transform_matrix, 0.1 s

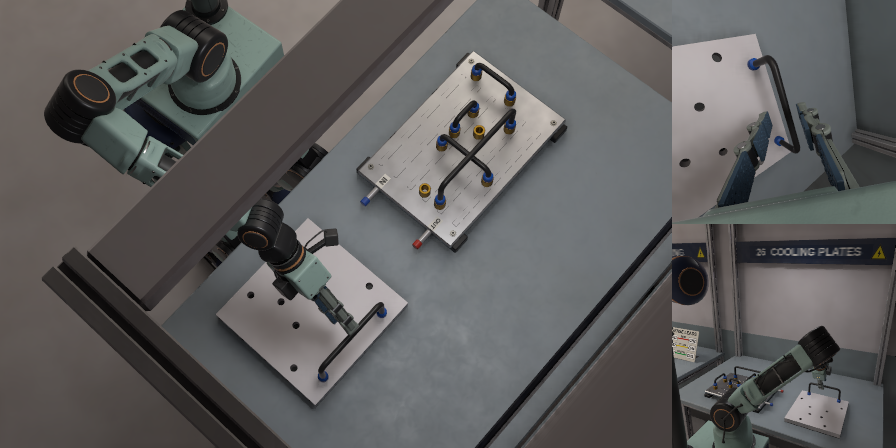R 555 -221 113, 57 -3 -82, 82 -6 57, 40. Base. Camera 931 -532 1982, -25 23 -94, 78 62 -6
matrix: 0.066 0.817 0.572 0.555 0.998 -0.061 -0.028 -0.221 0.012 0.573 -0.820 0.113; gripper: 0.040
base: 0.000 0.000 0.000

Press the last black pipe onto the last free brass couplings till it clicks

matrix: 0.065 0.819 0.570 0.563 0.998 -0.056 -0.034 -0.223 0.004 0.571 -0.821 0.103; gripper: 0.030
